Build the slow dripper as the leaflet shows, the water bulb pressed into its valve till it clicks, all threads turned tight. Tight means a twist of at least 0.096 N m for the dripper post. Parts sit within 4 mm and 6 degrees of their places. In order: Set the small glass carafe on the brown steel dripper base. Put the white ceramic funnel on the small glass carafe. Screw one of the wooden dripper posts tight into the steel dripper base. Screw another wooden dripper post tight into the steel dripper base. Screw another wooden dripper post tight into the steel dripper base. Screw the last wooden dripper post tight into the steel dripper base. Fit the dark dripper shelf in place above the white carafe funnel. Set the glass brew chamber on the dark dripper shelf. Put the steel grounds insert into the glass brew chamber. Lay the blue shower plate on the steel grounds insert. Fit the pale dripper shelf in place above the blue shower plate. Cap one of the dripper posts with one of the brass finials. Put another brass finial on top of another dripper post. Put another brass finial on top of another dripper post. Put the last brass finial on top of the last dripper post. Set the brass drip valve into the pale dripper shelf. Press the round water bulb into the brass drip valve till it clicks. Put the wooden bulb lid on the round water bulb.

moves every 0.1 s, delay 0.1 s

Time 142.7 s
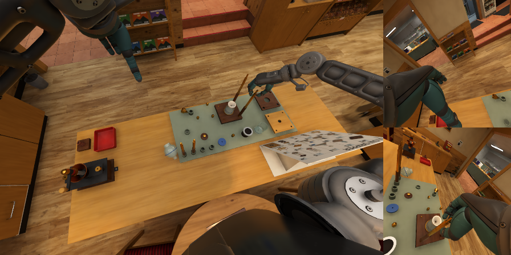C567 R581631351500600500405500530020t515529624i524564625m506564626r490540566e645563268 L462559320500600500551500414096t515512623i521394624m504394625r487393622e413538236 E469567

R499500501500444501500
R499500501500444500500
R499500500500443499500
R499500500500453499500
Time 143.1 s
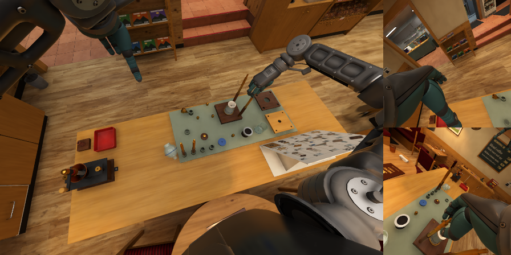C567 R581631351499600501412499452020t515529624i524564625m506564626r490540566e637568285 L462559320500600500551500414096t515512623i521394624m504394625r487393622e413538236 E469567

R500500500499475499500
hold
R501501500
hold
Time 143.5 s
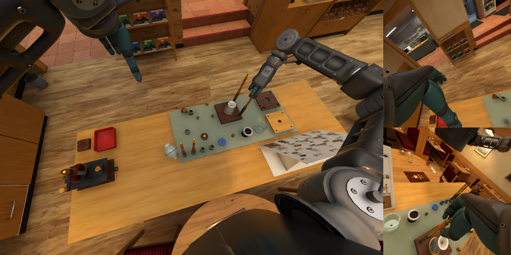C567 R581631351499600500433499426020t515529624i524564625m506564626r490540566e631570294 L462559320500600500551500414096t515512623i521394624m504394625r487393622e413538236 E469567

hold
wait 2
Rt500505500i500496500m500494500
R500500499
Ri500496500m500494499
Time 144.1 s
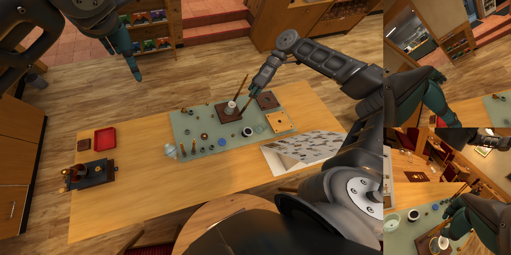C567 R581631351500600500432500426018t515530624i524564625m506563626r490540566e631570294 L462559320500600500551500414096t515512623i521394624m504394625r487393622e413538236 E469567

Rt500504500i499495500m500494499
Rt500504500
Rt500502500i500495500m500496500
Rt500499500m500501500
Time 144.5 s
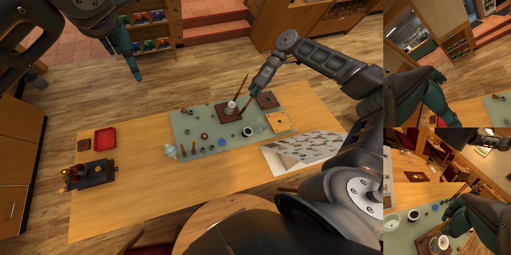C567 R581631351500600500432500426007t515535625i524558625m506556625r490540566e631570293 L462559320500600500551500414096t515512623i521394624m504394625r487393622e413538236 E469567

Rt501506498i500498499m500498499r500500499
R500500500t501513496i499496498m500495497r500500497
R500500500500504500500
R500500500501523500500r500500497
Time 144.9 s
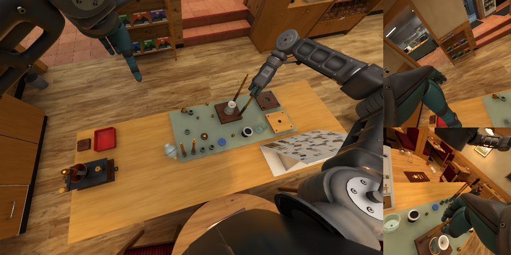C567 R581631351500600500432500427004t515536624i524556625m506555625r490540564e631570294 L462559320500600500551500414096t515512623i521394624m504394625r487393622e413538236 E469567

R501500499501544500500r500500497
R501500499500554500500i498495498e528491461
R501500499500556500500t503512496r500500497
R500500499500556500500t503513496i498494498m500494498e523491456
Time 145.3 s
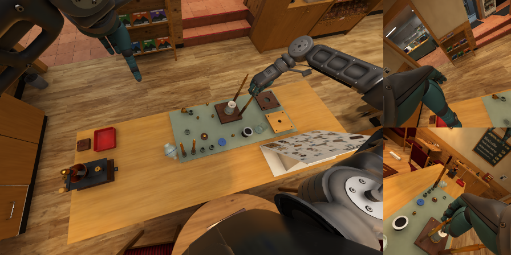C567 R581631351500600500402500480004t514537624i524556625m506554624r490540561e638567283 L461558320500600500551500414096t515512623i521394624m504394625r487393622e413538236 E469567

R500500499501554501500t503515495i498493497r500501497
R500500499501547501500t503514495i498492497m500494497
R500500498500540500500r500501498
R500500499500536500500r500501499
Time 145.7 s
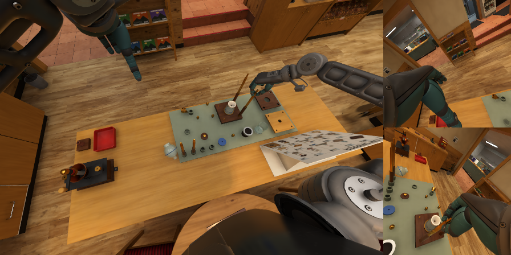C567 R581634353500600500413500549003t515537624i524557625m506554625r490541557e647565269 L462561320500600500552500414096t515512623i521394624m504394625r487393622e414541236 E469567

R500500499500534500500
R499500499500532500500r500501499
R499500499500531500500e501498496
R499500499501532500500e503512496
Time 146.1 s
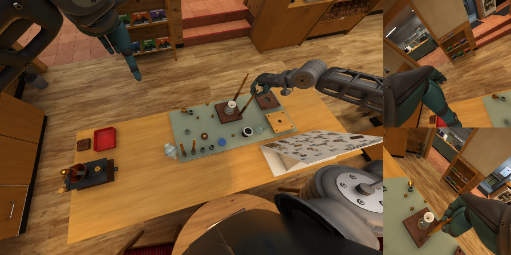C567 R581634352499600500446500584003t515537624i524557625m506554625r490542556e647559265 L462561320500600500552500414096t515512623i521394624m504394625r487393622e414541236 E469567

R499500499501537500500e503523500
R499499499500541499500e500527510
R499499500500546499500
R499499500501551499500e488512536
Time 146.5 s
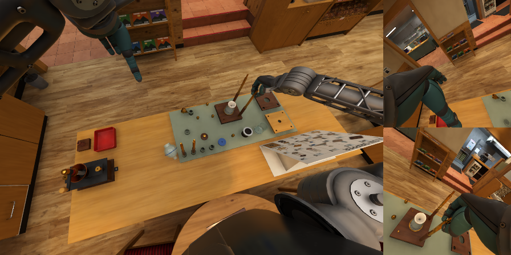C567 R581631350499600500499500600003t515538624i524557625m506555625r490542556e647564263 L462559320500600500551500414096t515512623i521394624m504394625r487393622e413538236 E469567

R499499500501555499500
R499499500500557499500
R499499501500558499500
R499499501500558499500
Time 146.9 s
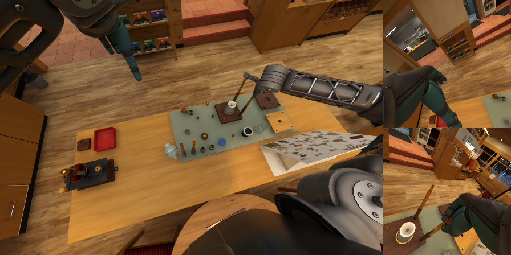C567 R581635352498600500570501571003t515538624i524557625m506554624r490542556e641571282 L462562320500600500552500414096t515512623i521394624m504394625r487393622e414541236 E469567

R499499500500554499500
R499499500500548499500e474502531
R499499500500542499500
R499499501499530499500e485496516 Le500501500
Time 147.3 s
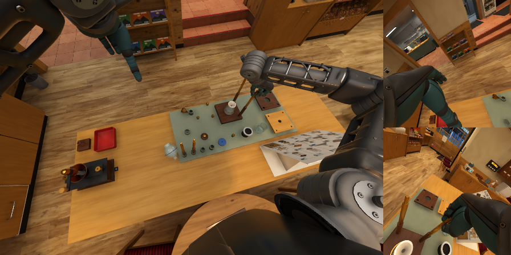C567 R580632350499600501600501503003t515537624i524557625m506554624r490542556e628570296 L462558320500600500551500414096t515512623i521394624m504394625r487393622e413538236 E469567

R500499500499514499500t502512496m499495498r500501500
R500499500500504500500t502510497i498492497
Rt502509498i499493498m500496499
Rt502510497
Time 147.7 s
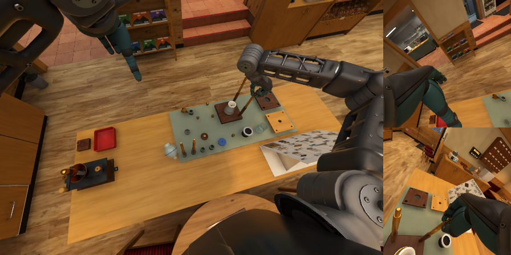C567 R580635352499600500599501484003t515537624i524557625m505553624r490543556e625572303 L462562320500600500552500414096t515512623i521394624m504394625r487393622e414541236 E469567

R500499500500499500500t501505498i499496499m500499499
Rt500500499i499500500m500500499
Rt500498500i499502500m499502500
Rt500496500i500504500m500504500
R500500500500486500500t500493500i500506499m500509500r500499503
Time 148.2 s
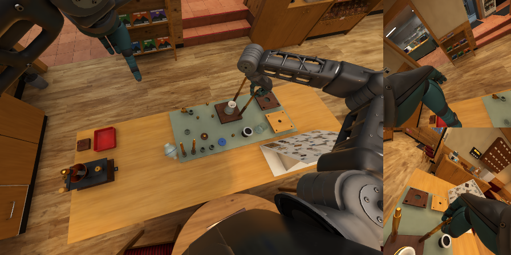C567 R580634352499600500599501484006t515535624i524559626m506554624r490543556e625572302 L462562320500600500552500414096t515512623i521394624m504394625r487393622e414541236 E469567

R501500499500464500500t500495500i500506499m501510500r500498506
R502501498500448500500i500503500m501506501r500497507
R501500499500444500500r500498506
R501499500500444500500i500499500r500499504
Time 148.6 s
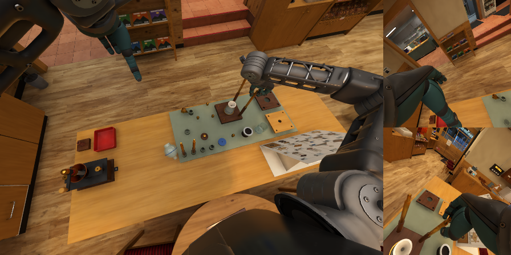C567 R580635352499600500596501529020t515530624i524565625m506564625r490541561e631572296 L462562320500600500552500414096t515512623i521394624m504394625r487393622e414541236 E469567

R501500500500443500500i500499500
R501501499500443501500e528500446
R501500500500443501500r500500501
R501499501500447501500
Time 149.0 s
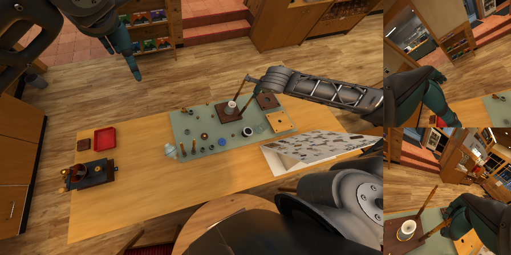C567 R581634352499600500543500590020t515529624i524564625m507564625r490540565e644572277 L462562320500600500552500414096t515512623i521394624m504394625r487393622e414542236 E469567

R501500501500452501500e509484470
R501501500500456501500e503474484
R501500501500461501500e501473492
R501500501499466501500
